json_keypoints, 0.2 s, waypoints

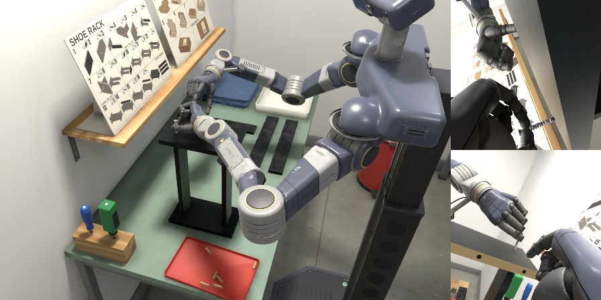R 565 -55 385, -5 71 -71, 24 70 68, 55, tips 15 -1 124, 15 94 125, 6 44 74, -10 41 66, -21 39 60. L 597 96 415, 95 -3 -30, 2 100 -4, 0, tips 18 -37 106, 20 -53 108, 6 -45 63, -11 -43 56, -22 -42 51. Base. Camera 153 1005 1093, 23 -75 -62, -96 -30 0
{"right": {"points": [570.9, -140.1, 469.5, 556.3, -81.6, 359.2, 574.1, -29.4, 410.0], "thumb": [15.1, -0.9, 124.5], "index": [14.8, 94.4, 125.1], "middle": [6.1, 43.7, 73.9], "ring": [-10.0, 40.6, 66.5], "little": [-21.3, 39.3, 59.8]}, "left": {"points": [482.6, 99.2, 450.6, 597.2, 106.2, 414.2, 596.9, 86.2, 414.9], "thumb": [18.3, -36.6, 106.3], "index": [19.9, -52.7, 108.1], "middle": [6.4, -44.7, 62.7], "ring": [-10.5, -42.8, 55.8], "little": [-21.9, -42.1, 50.8]}, "base": [0.0, 0.0, 0.000]}

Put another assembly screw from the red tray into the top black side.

{"right": {"points": [570.9, -140.2, 469.4, 556.3, -81.7, 359.1, 574.1, -29.5, 410.0], "index": [14.8, 94.6, 125.1], "middle": [6.1, 43.7, 74.0], "ring": [-10.0, 40.6, 66.6], "little": [-21.1, 39.3, 59.9]}, "left": {"points": [482.1, 99.1, 446.9, 596.7, 106.1, 410.5, 596.3, 85.8, 411.2], "thumb": [19.1, -40.9, 104.2], "index": [20.4, -47.7, 105.0], "ring": [-10.8, -43.0, 55.3], "little": [-21.5, -42.1, 50.9]}, "base": [0.1, 0.1, 0.000]}
